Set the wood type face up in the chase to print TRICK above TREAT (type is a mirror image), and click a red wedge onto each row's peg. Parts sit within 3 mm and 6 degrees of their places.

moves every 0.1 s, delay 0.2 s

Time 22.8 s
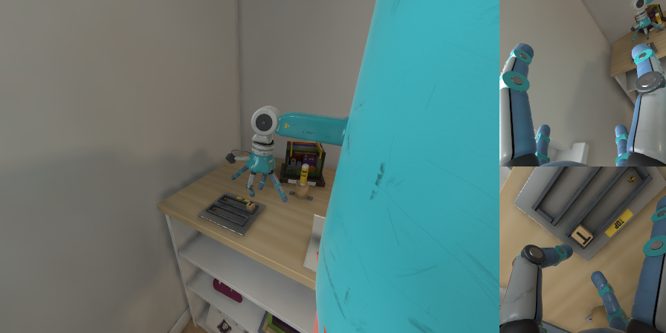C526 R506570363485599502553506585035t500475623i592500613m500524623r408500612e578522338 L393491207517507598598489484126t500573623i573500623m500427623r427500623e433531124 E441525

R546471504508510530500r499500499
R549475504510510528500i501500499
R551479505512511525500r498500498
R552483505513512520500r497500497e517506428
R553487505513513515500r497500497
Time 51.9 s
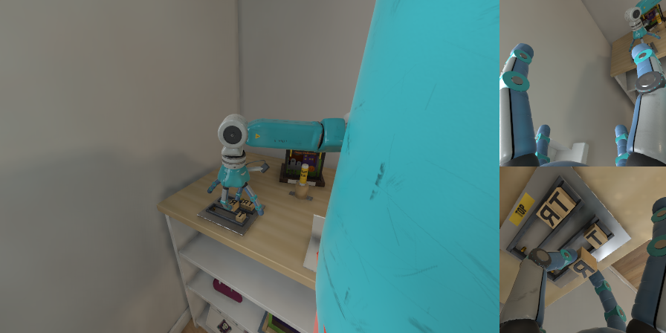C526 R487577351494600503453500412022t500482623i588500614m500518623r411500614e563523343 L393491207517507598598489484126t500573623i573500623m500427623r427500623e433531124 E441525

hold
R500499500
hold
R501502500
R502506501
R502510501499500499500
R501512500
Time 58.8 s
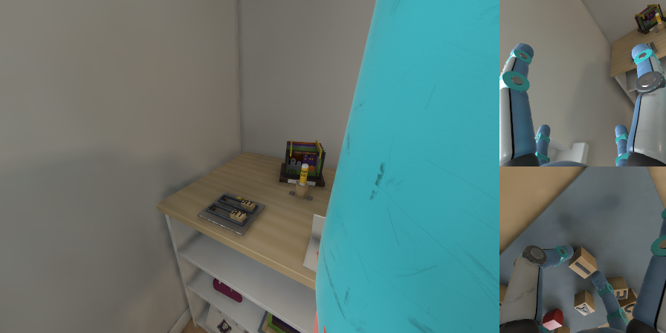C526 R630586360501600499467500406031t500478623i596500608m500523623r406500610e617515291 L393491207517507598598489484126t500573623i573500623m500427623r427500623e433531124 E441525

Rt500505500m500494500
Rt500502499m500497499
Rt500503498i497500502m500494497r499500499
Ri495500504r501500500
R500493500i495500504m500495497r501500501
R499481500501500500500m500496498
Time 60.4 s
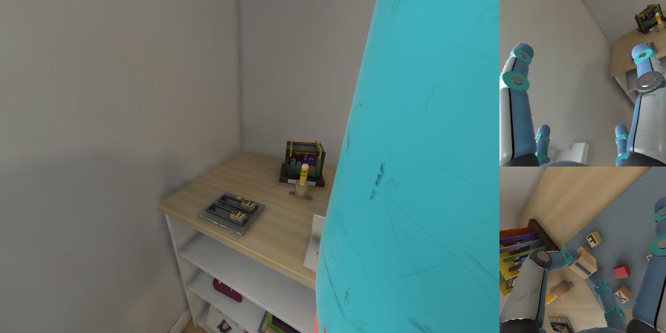C526 R608556368486576564459554427022t500483623i589500614m500519623r411500614e608527264 L393491207516507598598489484126t500573623i573500623m500427623r427500623e433531124 E441525

R455476513499495515500
R453479512489494511500
R450483511480495506500
R448486510473496500500
R448489509469497493500e521468577
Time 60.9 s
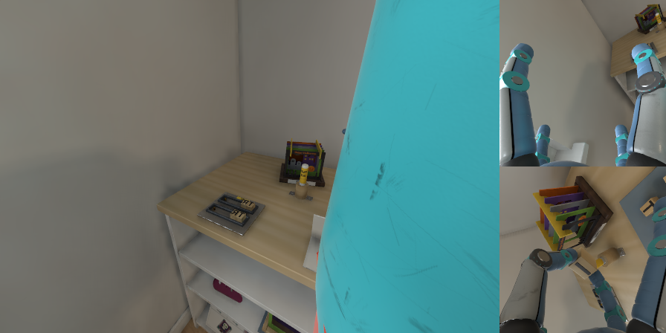C526 R583542375462562569448547429022t500483623i589500614m500519623r412500615e605531270 L393491207517507598598489484126t500573623i573500623m500427623r427500623e433531124 E441525

R448493507468499486500
R448497505469501481500
R447500504471502477500
R447503503477502478500e465461582
R448506502485502483500e465457565
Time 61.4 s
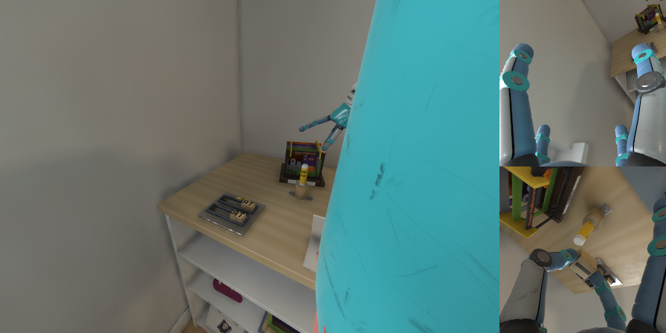C526 R555540377474593524455510411022t500483623i589500614m500519623r412500615e610516312 L393491207516507598598489484126t500573623i573500623m500427623r427500623e433531124 E441525

R451511498492501489500e468462547
R453516496e468482532
R454522494
R454526493
R455528491500500501500
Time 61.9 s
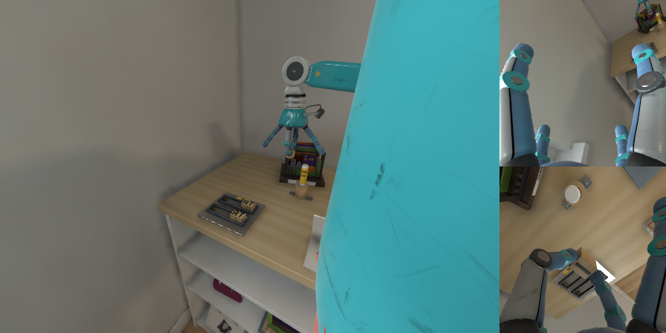C526 R528546376502600499454500411022t500483623i589500614m500519623r412500615e591498344 L393491207516507598598489484126t500573623i573500623m500427623r427500623e433531124 E441525

R457530489
R460531489
R462532490
R466530491
R471526492
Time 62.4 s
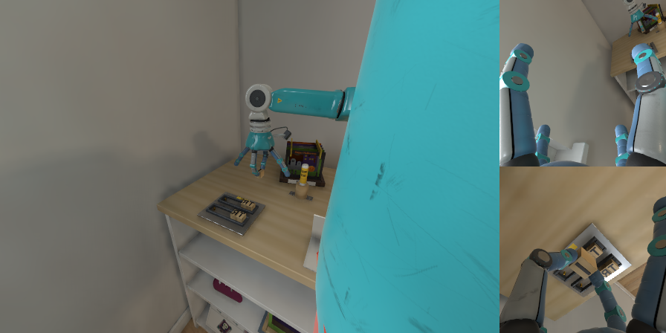C526 R505562371501600499454499411022t500483623i589500614m500519623r412500615e573510348 L393491207516507598598489484126t500573623i573500623m500427623r427500623e433531124 E441525

R478522493
R487518496
R494512498
R498505499
R500501500501500500500
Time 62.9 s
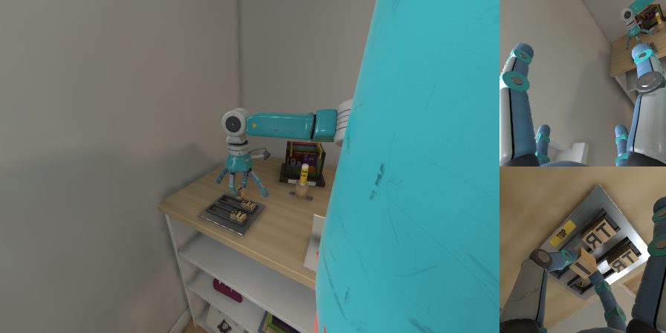C526 R491576367501600499454499411022t500483623i589500614m500519623r412500615e559519347 L393491207516507598598489484126t500573623i573500623m500427623r427500623e433531124 E441525

R501499500
hold
R502501500
R502505501499500500500
R502509501499499500500
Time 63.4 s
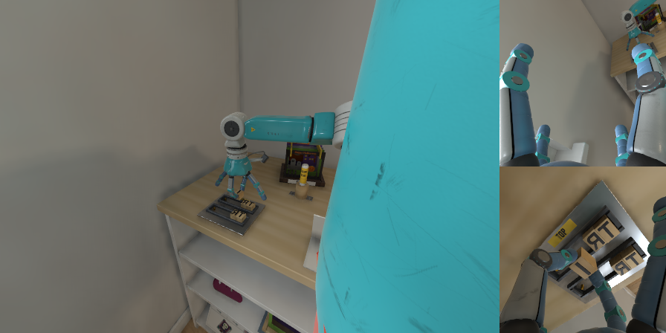C526 R490578367500600500454500411022t500483623i589500614m500519623r412500615e559520346 L393491207517507598598489484126t500573623i573500623m500427623r427500623e433531124 E441525

R501512500
R501512499
R500510499
R501507500
R501505500
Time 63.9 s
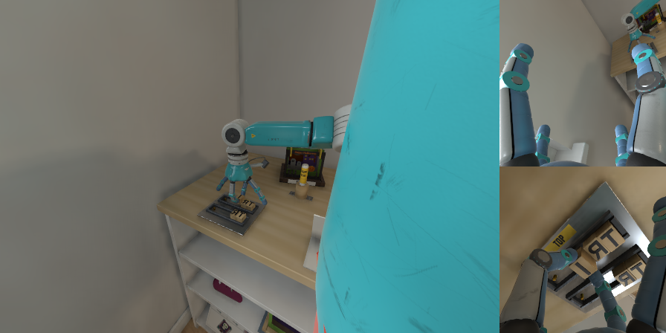C526 R491583367500600499455499411022t500483623i589500614m500519623r412500615e558521345 L393491207517507598598489484126t500573623i573500623m500427623r427500623e433531124 E441525

R502502499
R502500499
R502499499
hold
hold
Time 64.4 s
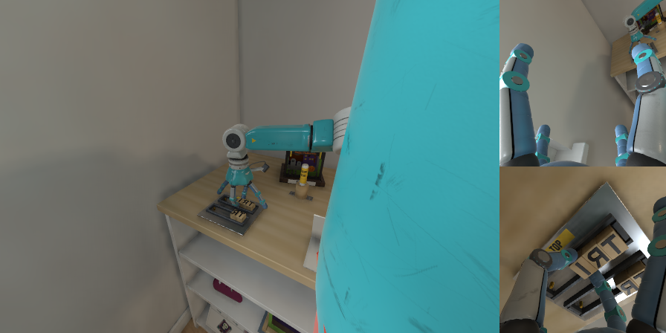C526 R491586367500600499455499411022t500483623i589500614m500519623r412500615e558522344 L393491207517507598598489484126t500573623i573500623m500427623r427500623e433531124 E441525

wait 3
R501499499
hold
hold
R502499499m500497499
R502498499t500501500m500499500
Rt500499500m500501500
R501496499t500498500m500502500
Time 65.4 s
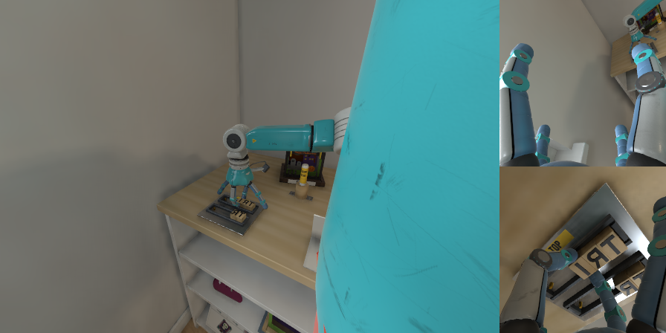C526 R491586367500600499455499411022t500483623i589500614m500519623r412500615e559522344 L393491207517507598598489484126t500573623i573500623m500427623r427500623e433531124 E441525

R501486499t500496500m500503500
R500473500501498502500t500495500m500505500e506494503
R501462500502494506500t500495500i504500498r496500497
R504455499503490511500i505500496r494500495
R513452499504487517500i505500496r493500495
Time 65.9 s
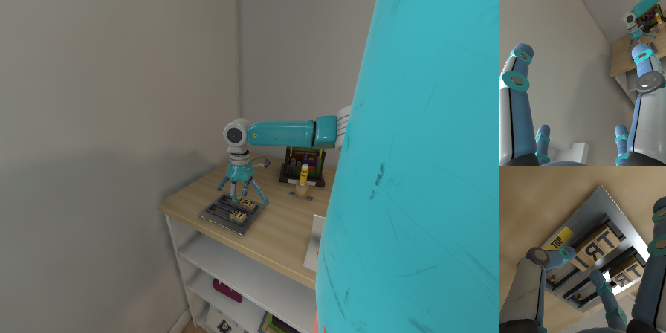C526 R492580367499600499456499410030t500478624i589500614m500522623r412500615e561521345 L393491207517507598598489484126t500573623i573500623m500427623r427500623e433531124 E441525

R522455497506485522500i504500497r495500496
R532464495508486523500r497500497e565488473
R538473494509487522500i502500499e563503456
R545481494512488522500r499500499e563507442
R551486494516488522500e560504431
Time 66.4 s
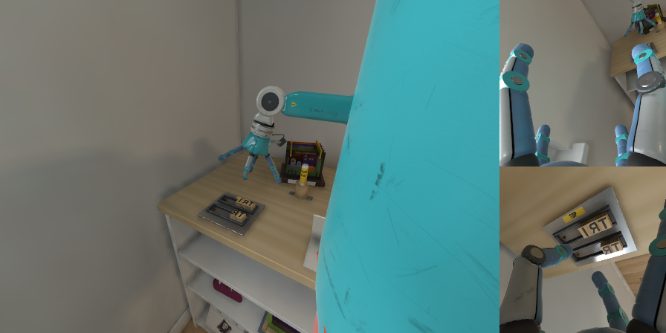C526 R500557366467594505478498402036t500475624i596500609m500525624r405500610e586511341 L393491207517507598598489484126t500573623i573500623m500427623r427500623e433531124 E441525

R555490493519489519500i501500499e552502424
R556493493521491516500
R556497494524493512500
R556499494526495507500
R555500493526496500500e505508431
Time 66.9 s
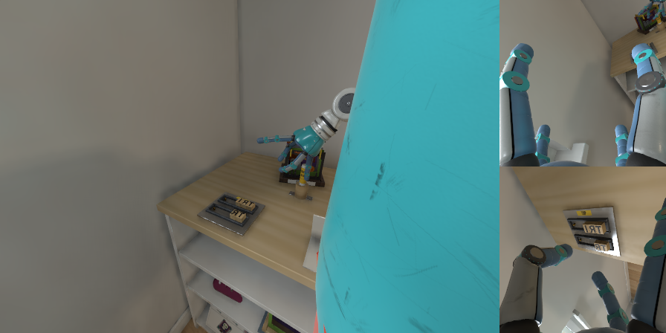C526 R525549363434572520496523403036t500475624i595500610m500525624r404500609e615512306 L393491207517507598598489484126t500573623i573500623m500427623r427500623e433531124 E441525

R554501492525497495500e490520433
R553502491523498489500e481524441
R552503491521498483500e477521451
R551503490517498478500e478517462
R551505489512497474500e480513471
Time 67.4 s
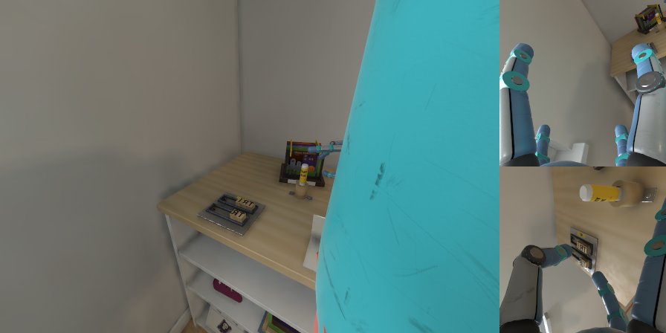C526 R555549361433558546504564424036t500475624i595500610m500525624r404500609e616518269 L393491207517507598598489484126t500573623i573500623m500427623r427500623e433531124 E441525

R550507488507496471500e485510482
R550508487501495469500e490507490
R548510486495494470500e495506499
R547513484490492471500e502500505
R545517482485490474500e508496509
